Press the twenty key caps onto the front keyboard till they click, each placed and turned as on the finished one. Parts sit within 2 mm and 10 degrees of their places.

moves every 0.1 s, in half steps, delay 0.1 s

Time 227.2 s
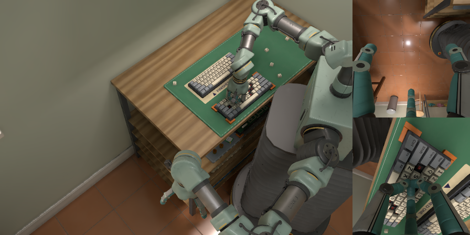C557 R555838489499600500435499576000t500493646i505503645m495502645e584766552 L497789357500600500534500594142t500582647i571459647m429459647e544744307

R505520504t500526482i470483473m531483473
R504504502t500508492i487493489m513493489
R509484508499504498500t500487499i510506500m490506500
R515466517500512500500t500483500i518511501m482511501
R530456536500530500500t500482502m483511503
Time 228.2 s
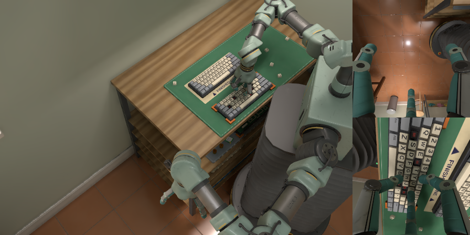C557 R568832506500600499476500597037t500473647i523513646m477513647e610764566 L497789357500600500534500594142t500582647i571459647m429459647e544744306

R589498617502600499500
R591498616502600499500
R591498616502600499500
R590500619500598500500
R590498619500598500500
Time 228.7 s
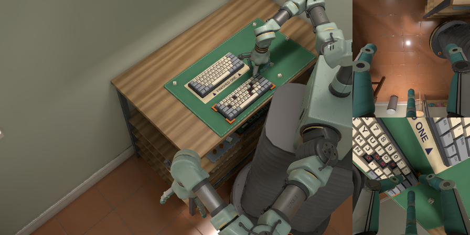C557 R587832532500600500550500587037t500473647i523513646m476514647e649762569 L497789357500600500534500594142t500582647i571459647m429459647e544744306

R590498619502598499500
R589498617502600499500
R589498617502600499500e606482464
R589498617500600500500e593488462
R591498616500598500500e577494462
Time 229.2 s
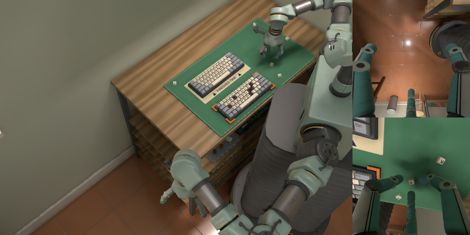C557 R606832558500600500596500529037t500473647i523513646m476514647e676757562 L497789357500600500534500594142t500582647i571459647m429459647e544744306

R589498617500598500500e566496466
R589500617502598499500e547498473
R586510612502596499500e533502481
R582526605502590499500e520510491
R567540588502574499500
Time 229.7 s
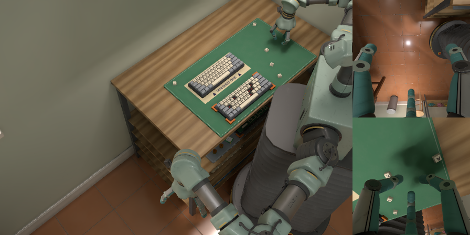C557 R625834583500600499590500457037t500473647i523513646m476514647e687757556 L497789357500600500534500594142t500582647i571459647m429459647e544744306

R551544563502554499500
R531534537502532499500
R515518517502516499500
hold
hold
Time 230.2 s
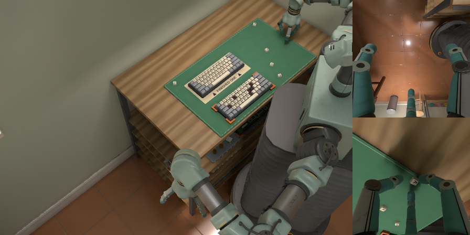C557 R633841595500600500571500430037t500473647i523513646m476514647e687759556 L497789357500600500534500594142t500582647i571459647m429459647e544744306

hold
hold
hold
R500498496
hold
hold
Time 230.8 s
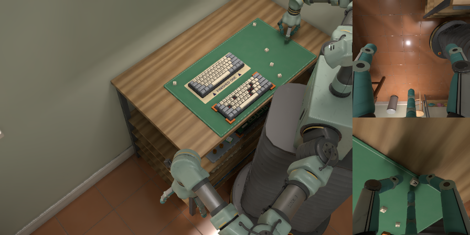C557 R633841594500600500571500430037t500473647i523513646m476514647e687759556 L497789357500600500534500594142t500582647i571459647m429459647e544744306

hold
R502510499t500505500i497498500m504498500
R502522499i496498500m505497500
R502522499t500505500m505497500
Rt500505500i496498500m505497500
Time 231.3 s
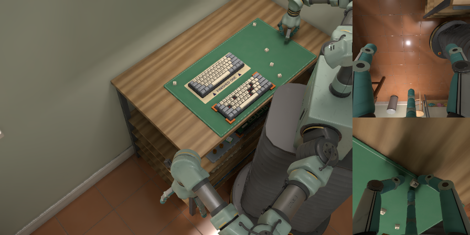C557 R633844594500600500571500430029t500478647i520511646m481511647e686759556 L497789357500600500534500594142t500582647i571459647m429459647e544744306

Rt500505500i496498500m505497500
R502498499500498500500t500505500i496498500m505497500
Rt500505500i496498500m506496499
Rt500505500i496498500m506497499
Rt500505500i496498500m505497500
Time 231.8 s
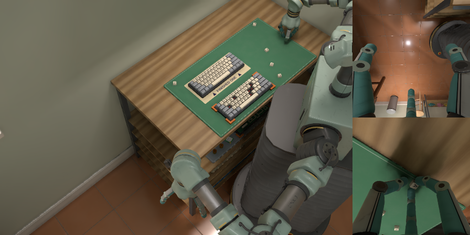C557 R633845594500600500572500430016t500485647i515509647m486508647e686759557 L497789357500600500534500594142t500582647i571459647m429459647e544744306

Rt500505500i500500499m501500500
R502500499t500505500i500501500
Rt500506500m500500499
Rt500506500
R502496499t500501499i497498499m503498499
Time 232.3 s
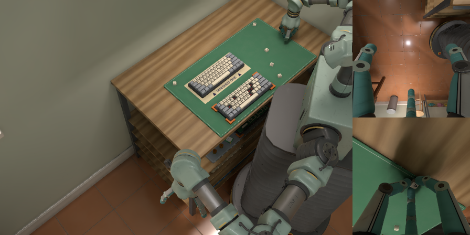C557 R633845594500600500572500430011t500493647i516509647m486508647e686759557 L497789357500600500534500594142t500582647i571459647m429459647e544744306

R501476497t500503497i493496496m508496496
R498452492500496500500t500504497i492495496m509495496
R482432473501480502500i493497497m507496497
R466430450500462500500t500503498m507497497
R442448420500438500500e498496504
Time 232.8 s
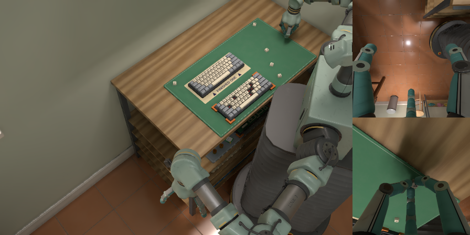C557 R630835591500600500578500438008t500494646i515508646m488506646e688757555 L497789357500600500534500594142t500582647i571459647m429459647e544744306

R424472396500420500500
R412490380498408501500
R410498374498402501500
R408498370498402501500
R407498372498400501500
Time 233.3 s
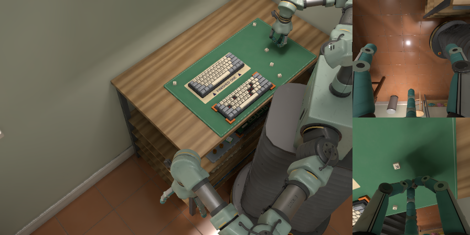C557 R612832566500600500600500500008t500494645i515508646m488506646e680757560 L497789357500600500534500594142t500582647i571459647m429459647e544744306

R407498372500400500500
R407498372500400500500
R407498372498402501500
R408498370498402501500
R409498372498402501500e329526521
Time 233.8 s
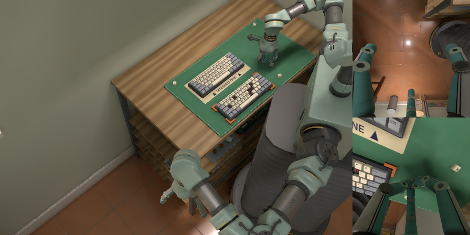C557 R591832538500600500573500568008t500494645i515508646m488506646e653762569 L497789357500600500534500594142t500582647i571459647m429459647e544744306

R409496372498400501500e317518507
R408496373500400500500e306508493
R407496372500400500500
R407498372498400501500
R407498372498400501500
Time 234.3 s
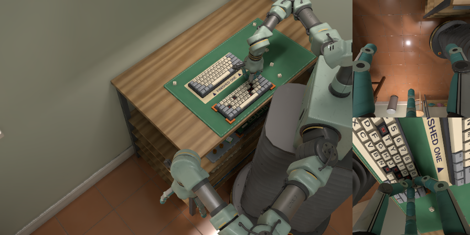C557 R571832510500600500506500600008t500494645i515508646m488506646e611764566 L497789357500600500534500594142t500582647i571459647m429459647e544744306

R408496373498402501500t500502499i493497497m508497496
R412498377498406501500
R424504394498418501500
R441512414498434501500
R463516445498456501500m507497497
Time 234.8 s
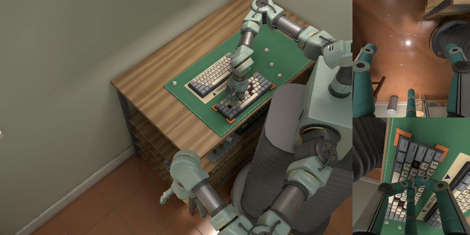C557 R552833485501600500443500582008t500493646i515507646m488506646e579763549 L497789357500600500534500594142t500582647i571459647m429459647e544744306

R481514472499476503500
R495510491
hold
R503500501500500500500m507497496
hold
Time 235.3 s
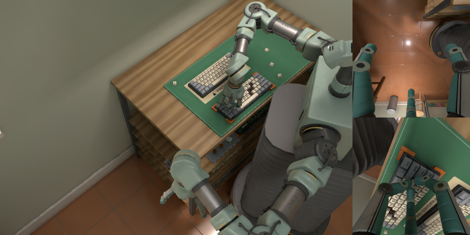C557 R550835481500600500434500575008t500493646i515507646m488506646e575764545 L497789357500600500534500594142t500582647i571459647m429459647e544744306

hold
hold
hold
R505498504
hold
R505498504
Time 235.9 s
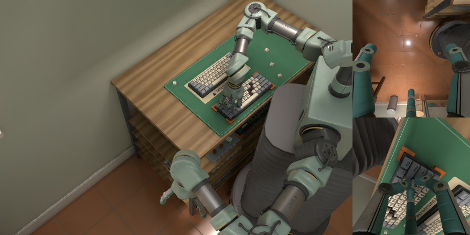C557 R550835481500600500434500575008t500493646i515507646m488505646e575764545 L497789357500600500534500594142t500582647i571459647m429459647e544744306

hold
hold
hold
R502502503500498500500
R501506506500496500500
R501508506
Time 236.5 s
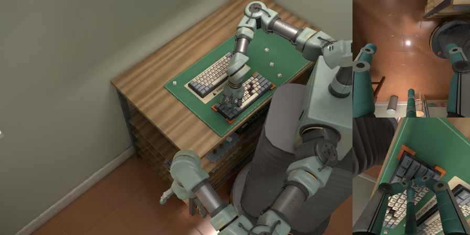C557 R550836482500600500433500575008t500493646i515507646m488505646e576764546 L497789357500600500534500594142t500582647i571459647m429459647e544744306

R502506503
R503504501
hold
hold
hold
Rt500502499i494497497m505498497
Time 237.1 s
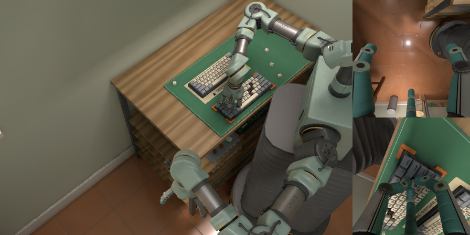C557 R550837482500600500433500574008t500493646i515507646m488505646e576765546 L497789357500600500534500594142t500582647i571459647m429459647e544744306

Rt500501500i498499499m502499499
Rt500499500i501500500m499500500
Rt500498500i502501500m498501500
Rt500497500i503502500m497502500
Rt500496500i504503500m497502500
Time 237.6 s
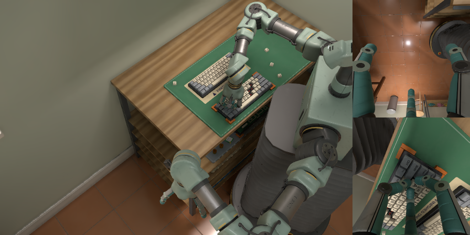C557 R550837482500600500433500574013t500491646i517508646m485506646e576765546 L497789357500600500534500594142t500582647i571459647m429459647e544744306

Rt500489500i505504500m495504500
Ri503503500m498503500
hold
Rt500497501i498500501m500501501
hold
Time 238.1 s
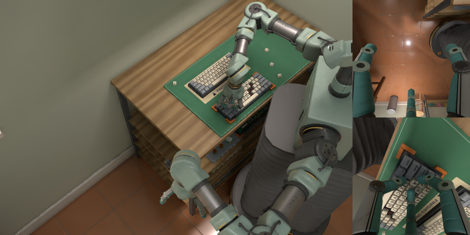C557 R550837482500600500433500574026t500479647i519511647m482510647e576765546 L497789357500600500534500594142t500582647i571459647m429459647e544744306

Ri498499500
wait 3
R496494505t500505500i496498500m504498500
R492488507t500506500m505497500
R492488507t500506500i496498500
Rt500506500i496497500m505497500
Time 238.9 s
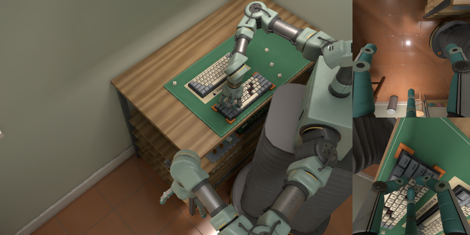C557 R549836483500600500433500574016t500485647i515509647m486508647e576764546 L497789357500600500534500594142t500582647i571459647m429459647e544744306

Rt500506500i496497500m505497500
R501498502t500506500i496497500m505497500
R501500502t500506500i495498500m505497500
R501504502t500506500i495498500m505497500
R503510501i495498500m505497500
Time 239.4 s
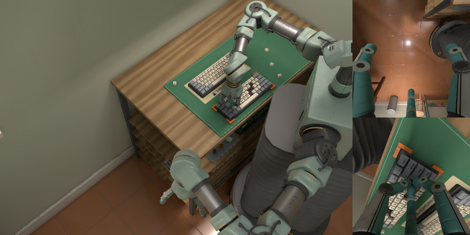C557 R548836483500600500433500574001t500493647i509505647m492505648e576764546 L497789357500600500534500594142t500582647i571459647m429459647e544744306

R503518501t500503499i495497500m504497499
R504526500t500503498i498498499m504497498
R504534500t500513493i486492491m516490490
R504536500t500525484i472484476m530482475
Rt500531477i466480466m537478464
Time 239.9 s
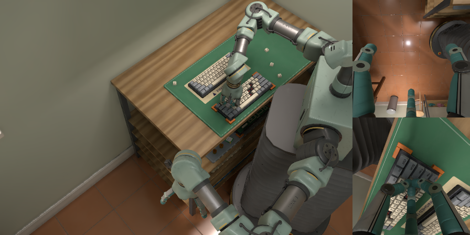C557 R549837483499600500433499574000t500496646i506505646m495504646e576765546 L498789357500600500534500594142t500582647i571459647m429459647e544744306

Rm535478465
Rm535478466
Rt500528479i467480468
R500528504i468480468m534478467
R500510504500500500500t500517487i477486480m524484479
R499486503498500504500t500495497i499498495m501497495
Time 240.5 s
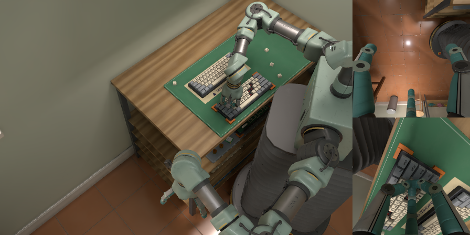C557 R549838483500600500433500574000t500496646i506504646m496505646e576765546 L497789357500600500534500594142t500582647i571459647m429459647e544744307

R493452495493506520500t500481501i516508501m483508501
R485418483488510539500t500481501i517510502m482510501
R484410477486514552500t500484502
R485426479485514550500
R489456485490510534500
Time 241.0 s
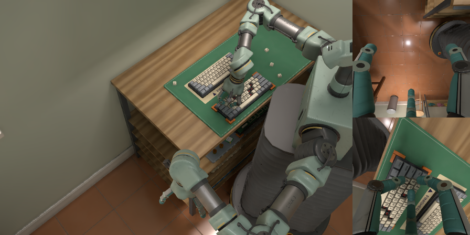C557 R545826480478597494438490578033t500475646i522512647m479512646e580760550 L497789357500600500534500594142t500582647i571459647m429459647e544744306

hold
R497496499498502504500
hold
hold
hold
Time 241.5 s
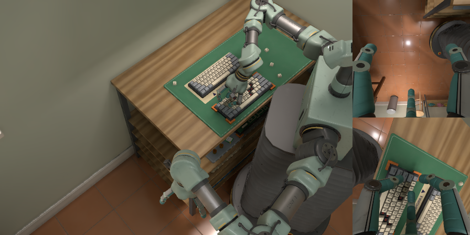C557 R543822479468594491442487580037t500473646i523513647m477513646e581760551 L497789357500600500534500594142t500582647i571459647m429459647e544744306

hold
hold
hold
hold
B499498495
B496491482
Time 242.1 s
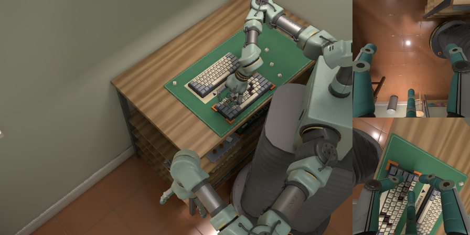C557 R543822479468594491442487581037t500473646i523513647m477513646e582760551 L497789357500600500534500594142t500582647i571459647m429459647e544744307

B491481464
B486472448
B484468439
B484468438
B486471445
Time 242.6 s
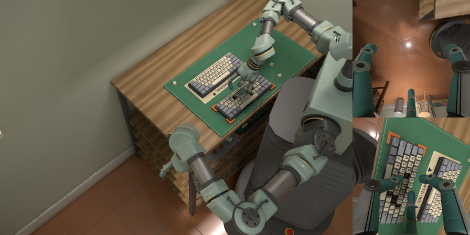C557 R564822502466594497456488589037t500473646i523513647m477513646e618760568 L499788389500600500549500587142t500582647i571459647m429459647e535744334

R497498490 B489478458
B494489477
hold
hold
hold
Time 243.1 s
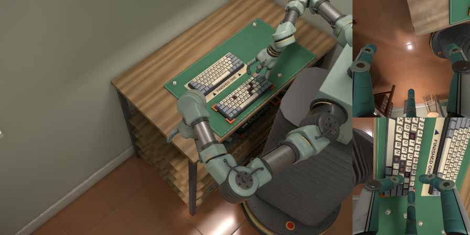C557 R578822513466594500465487593037t500473646i523513647m477513646e633761572 L502789407500600500558500582142t500582647i571459647m429459647e533744346

hold
hold
hold
hold
hold
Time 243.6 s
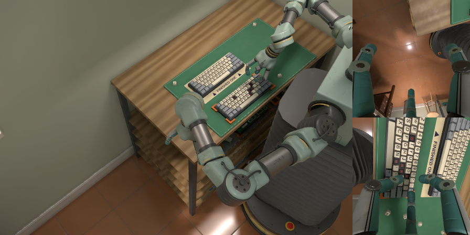C557 R578822513466594500465487593037t500473646i523513647m477513646e633761572 L501789408500600500558500582142t500582647i571459647m429459647e533744346

hold
R504498502
R508498507499504498500
R522498522494514494500
R538496541491526489500
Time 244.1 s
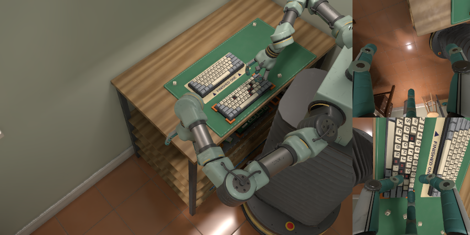C557 R578822513467594500466488593037t500473646i523513647m477513646e635760573 L501789407500600500558500582142t500582647i571459647m429459647e533744346

R557498566487542482500
R574502587486556476500
R583518600486566471500
R588538604487570470500
R585566599490570471500 L503496501
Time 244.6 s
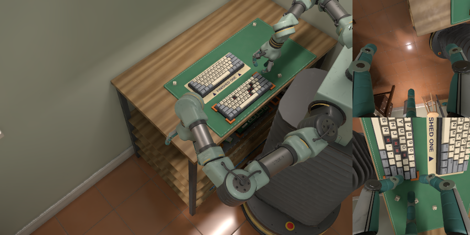C557 R592824530482598500501500600037t500473646i523513647m477513646e655762578 L501789407500600500558500582142t500582647i571459647m429459647e533744346

R578582591494564474500
R561578569497550479500
R542562548500534484500
R523536524
R511516510
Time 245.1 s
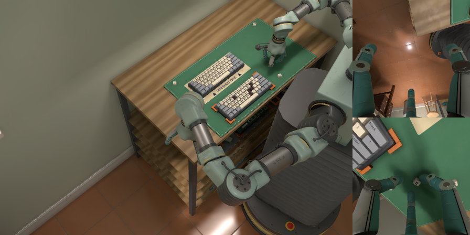C557 R606840546500600499540501592037t500473646i523513647m477513646e667768579 L501789407500600500558500582142t500582647i571459647m429459647e533744346

hold
hold
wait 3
R499496498500502500500
hold
hold
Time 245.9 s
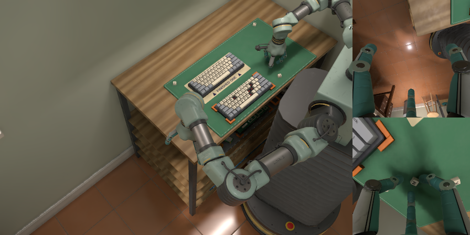C557 R606841547500600500542500591037t500473646i523513647m477513646e667768579 L501789407500600500558500582142t500582647i571459647m429459647e533744346

hold
R503514501501498502500t500504500i496498500m503498500
R503526501t500505500i495497500m504498500
R504526500500498500500t500505500m504498500
Rt500505500i495497499m504498500
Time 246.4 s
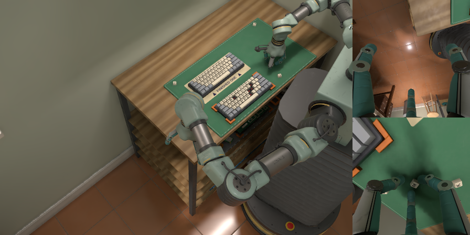C557 R606844547500600500541500591029t500478646i519511647m480512646e667770579 L501789407500600500558500582142t500582647i571459647m429459647e533744346

Rt500505500i495497499m504498500
Rt500505500i495497500m504498500
Rt500505500i496498500m504497500
Rt500505500i496498500m504497500
Rt500505500i495497500m504497500
